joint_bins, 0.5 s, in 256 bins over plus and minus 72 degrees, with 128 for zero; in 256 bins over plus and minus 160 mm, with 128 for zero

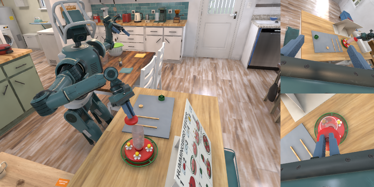R joints 112 88 -95 114 -107 90 57, 428 -476 227, 40 -26 -88, -54 -84 0, 10. L joints 26 78 44 137 -63 79 43, 293 244 439, 71 -59 -38, -49 -80 34, 110. Torso joints 403. Base. Camera 542 -1076 718, -9 84 -53, 100 8 -4

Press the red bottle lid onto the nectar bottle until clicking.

128 129 128 128 128 128 128 0 128 128 128 128 128 128 128 255 128 128 128 128
